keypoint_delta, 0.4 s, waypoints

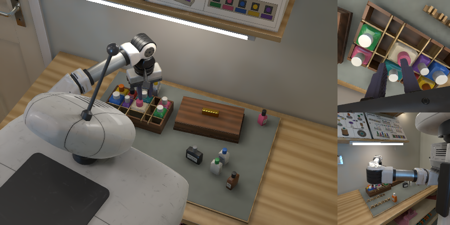R -70 1190 1139, 0 100 1, -94 0 -34, 25. Base. Camera 1303, 1 75 66, 100 -1 0

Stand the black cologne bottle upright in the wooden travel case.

R597502384503499493500499504
